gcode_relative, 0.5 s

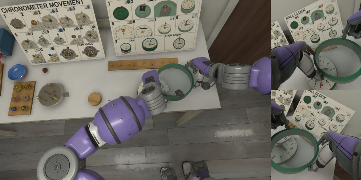R 529 -66 123, -1 20 -98, 100 1 -1, 52, tips 13 0 124, 14 92 125, 6 44 73, -10 40 65. L 525 81 123, 1 -21 -98, -100 -1 0, 52, tips 16 -1 124, 15 -92 126, 6 -44 74, -10 -41 66. Base. Camera 300 179 777, 33 0 -94, -24 -97 -8

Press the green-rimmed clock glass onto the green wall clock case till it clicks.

T1 G91 G1 X11.6 Y76.1 Z-27.7 A0.4 B-0.3 C6.1 S50.3
T2 G91 G1 X-4.0 Y74.5 Z-27.6 A0.0 B-0.2 C5.9 S49.6
T2 M100 (thumb) -1.9 0.0 0.5
T2 M100 (index) -1.7 -0.6 -0.9
